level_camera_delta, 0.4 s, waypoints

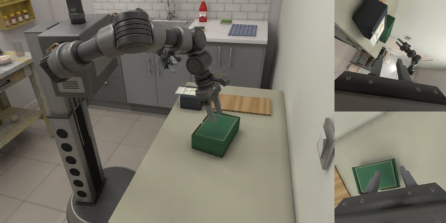R 155 551 836, 30 94 -17, -49 0 -87, 54. L 7 568 1342, 28 15 -95, 24 -97 -8, 36. Base. Camera 734, -3 53 85, 100 5 0

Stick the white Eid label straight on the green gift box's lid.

R499541499 L502552487 B500500500
